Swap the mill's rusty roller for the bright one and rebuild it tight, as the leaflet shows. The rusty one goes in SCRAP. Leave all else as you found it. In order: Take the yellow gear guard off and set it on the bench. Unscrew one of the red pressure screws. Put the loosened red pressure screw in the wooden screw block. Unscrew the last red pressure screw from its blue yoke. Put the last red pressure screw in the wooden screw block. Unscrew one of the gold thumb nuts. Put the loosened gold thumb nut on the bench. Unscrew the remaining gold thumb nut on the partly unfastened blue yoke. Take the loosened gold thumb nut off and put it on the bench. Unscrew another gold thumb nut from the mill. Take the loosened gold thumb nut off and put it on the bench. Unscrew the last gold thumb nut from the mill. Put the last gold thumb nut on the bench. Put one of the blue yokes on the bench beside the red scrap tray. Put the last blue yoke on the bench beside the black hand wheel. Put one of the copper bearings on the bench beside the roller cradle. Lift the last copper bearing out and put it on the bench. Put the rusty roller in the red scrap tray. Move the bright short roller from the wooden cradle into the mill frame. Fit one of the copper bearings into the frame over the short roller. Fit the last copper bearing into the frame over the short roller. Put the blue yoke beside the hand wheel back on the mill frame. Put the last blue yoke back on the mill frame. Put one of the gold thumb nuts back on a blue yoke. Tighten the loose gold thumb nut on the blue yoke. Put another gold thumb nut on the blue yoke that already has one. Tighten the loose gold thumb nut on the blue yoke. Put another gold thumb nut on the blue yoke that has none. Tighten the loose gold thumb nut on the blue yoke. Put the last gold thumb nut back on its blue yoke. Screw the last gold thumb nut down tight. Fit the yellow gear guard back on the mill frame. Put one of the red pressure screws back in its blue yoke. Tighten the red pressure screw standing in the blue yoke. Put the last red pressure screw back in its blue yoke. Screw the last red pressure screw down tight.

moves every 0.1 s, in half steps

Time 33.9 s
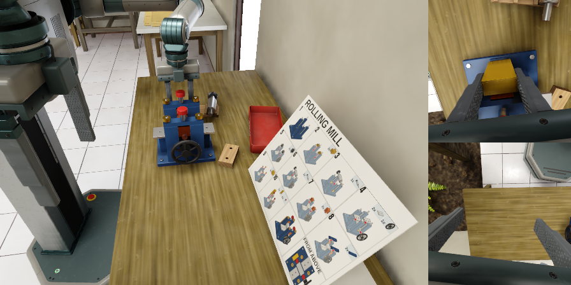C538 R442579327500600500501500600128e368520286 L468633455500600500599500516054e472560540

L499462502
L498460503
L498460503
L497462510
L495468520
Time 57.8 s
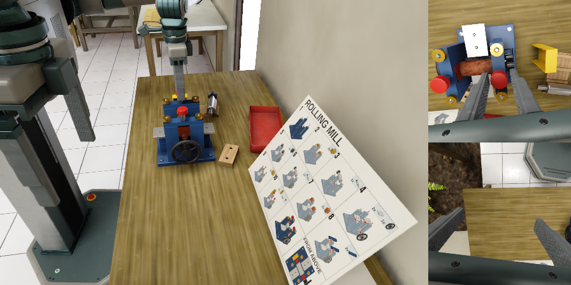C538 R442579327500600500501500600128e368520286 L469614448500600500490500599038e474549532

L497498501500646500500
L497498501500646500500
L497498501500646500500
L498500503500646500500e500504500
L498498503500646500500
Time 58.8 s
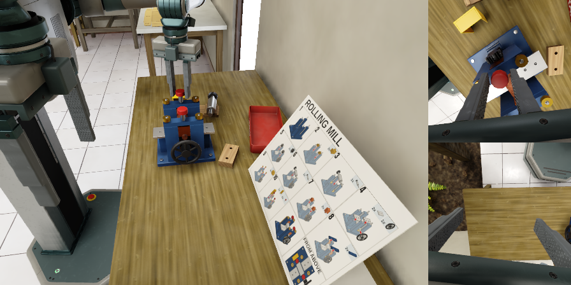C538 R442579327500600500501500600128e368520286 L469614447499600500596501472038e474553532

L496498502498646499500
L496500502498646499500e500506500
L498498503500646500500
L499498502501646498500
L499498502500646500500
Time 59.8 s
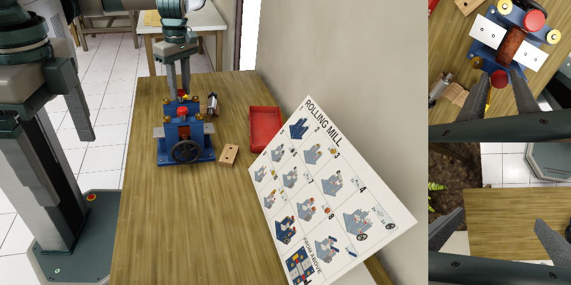C538 R442579327500600500501500600128e368520286 L469614447500600500430500428038e474556532

L496498502500616500500
L498498503500586500500
L499498502500550500500
hold
hold
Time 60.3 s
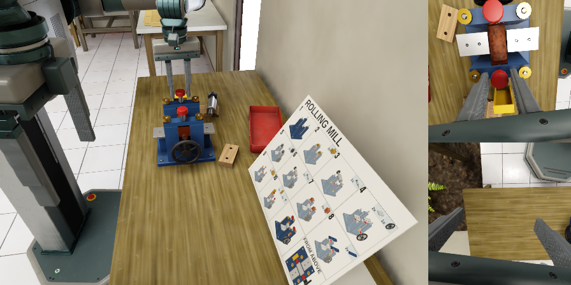C538 R442579327500600500501500600128e368520286 L469614447500600500402500479038e474556531

L496498502500502500481
hold
hold
hold
L496498502500492500500
L496498502500452500500
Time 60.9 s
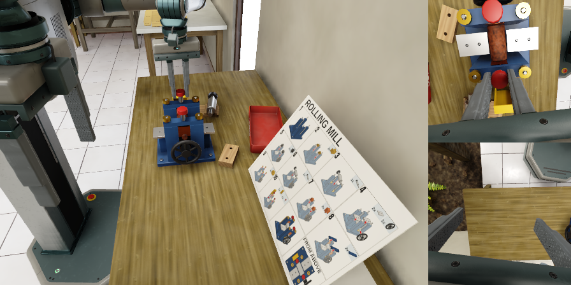C538 R442579327500600500501500600128e368520286 L469614447500600500402500479028e474556531

L496498502500408500500
L496498502500372500500
L496498502500358500500
L496498502500352500500
L496498502500352500500e501494498
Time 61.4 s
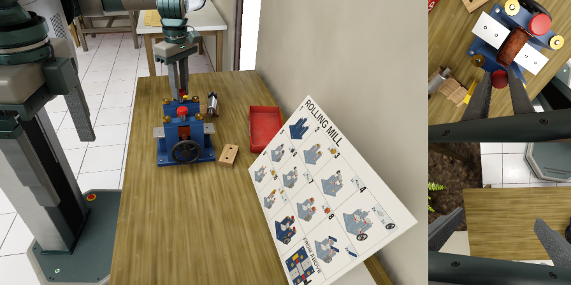C538 R442579327500600500501500600128e368520286 L469614447500600500446500416028e474556532

L496498502500350500500
L496498502500350500500
L496498502500350500500
L496498502500350500500e500492500
L496498502500350500500
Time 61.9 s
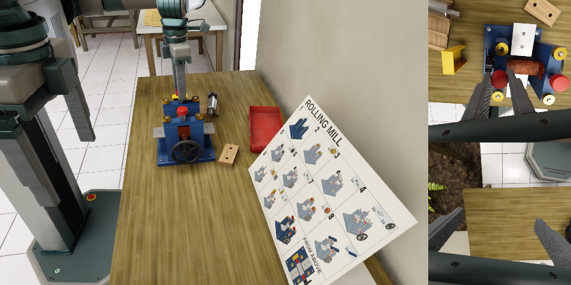C538 R442579327500600500501500600128e368520286 L469614447500600500546500411028e474554532

L496498502500350500500
L496498502500350500500
L496498502500352500500e500490500
L496498502500352500500
L496498502500352500500
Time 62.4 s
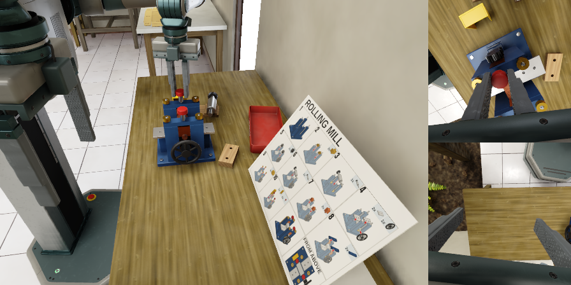C538 R442579327500600500501500600128e368520286 L469614447500600500600500495028e474552532

L496498502500350500500
L496498502500350500500e499486497
L496498502500350500500
L496498502500350500500
L496496502500350500500
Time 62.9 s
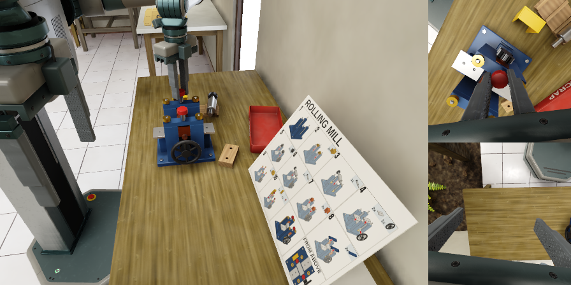C538 R442579327500600500501500600128e368521286 L469614447500600500554500584028e474550532

L496496502500352500500
L496494502500352500500
L496494502500352500500
L496494502500352500500
L496492502500358500500
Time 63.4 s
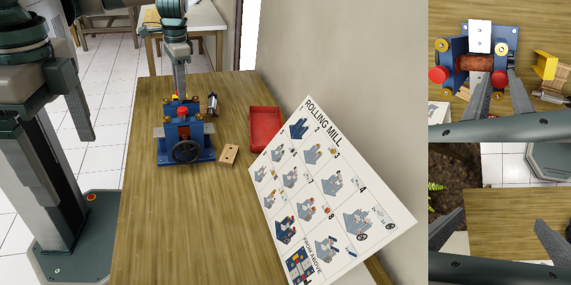C538 R442579327500600500501500600128e368521286 L469614447500600500454500589028e473548532

L496492502500398500500
L496492502500442500500
hold
hold
hold
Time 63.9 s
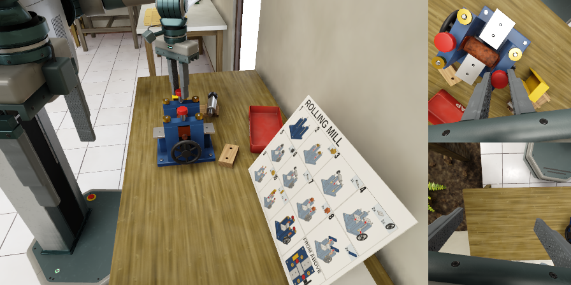C538 R442579327500600500501500600128e368521286 L469614447500600500420500560028e473547532

hold
L496494502500546500510
L496496502500592500509e501504498
L496496502500630500500
L499502502500642500500
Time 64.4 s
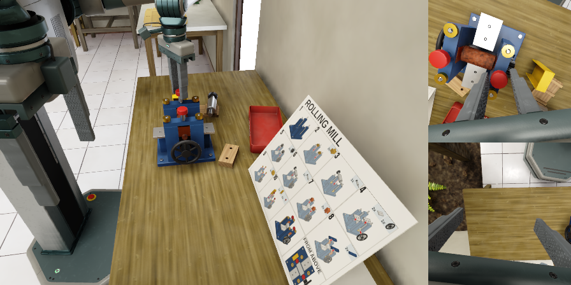C538 R441579327500600500501500600128e368520286 L469613447501600500448500585037e473548532

L499504502500644500500
L499502502500646500500
L499498502500646500500
L499498502500646500500
L499498502500646500500e501506498
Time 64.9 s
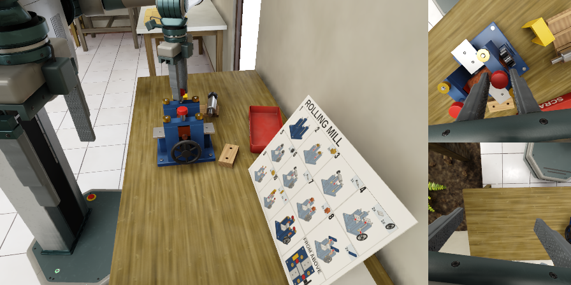C538 R442579327500600500501500600128e368520286 L469614447500600500546500589037e474551532

L499498502500646500500
L499498502500646500500
L496498502501646498500
L496498502501646498500
L497498501500646500500
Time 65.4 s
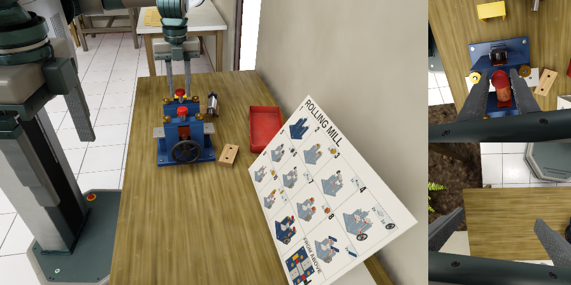C538 R442579327500600500501500600128e368520286 L469614447500600500600500506037e474552532

L499498502500646500500
L499498502500646500500
L498498503498644499500e499504497
L496498502498644499500
L499498502500646500500
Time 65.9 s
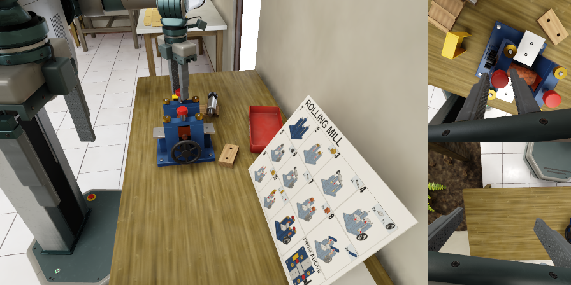C538 R442579327500600500501500600128e368520286 L469614447500600500565500424037e474554532

L499498502500646500500
L499500502500646500500
L497500501500646500500e501504498
L496498502500646500500
L498498503500646500500
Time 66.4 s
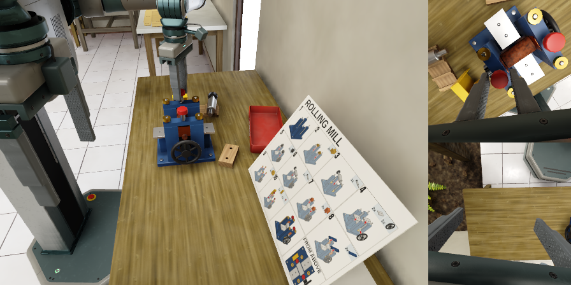C538 R442579327500600500501500600128e368520286 L469614447500600501459500409037e474555531

L498498503500646500500
L499498502500640500500
L499498502500616500500
L497498501500584500500
L497498501499550502500
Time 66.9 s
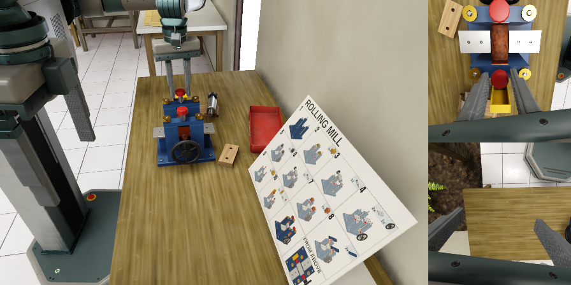C538 R442579327500600500501500600128e368520286 L469614447500600501403500476037e474556531

hold
hold
L498500503498500499481
hold
hold
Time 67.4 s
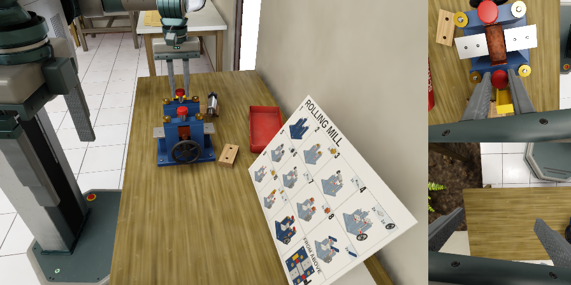C538 R442579327500600500501500600128e368520286 L469614447500600500401500486028e474557532

L496498502500500500500
L496498502500492500500
L496498502500454500500
L496498502500410500500e501490498
L496498502500374500500
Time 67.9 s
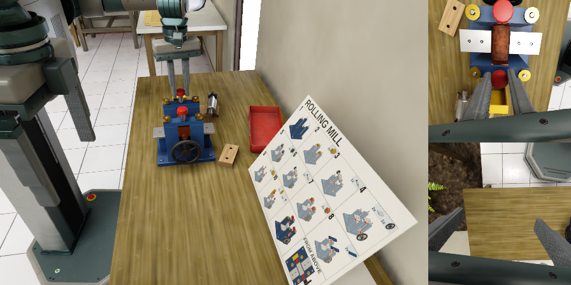C538 R442579327500600500501500600128e368520286 L469614447500600500409500458028e474556532

L496498502500358500500
L496498502500354500500
L496498502500352500500
L496498502500352500500
L496498502500352500500
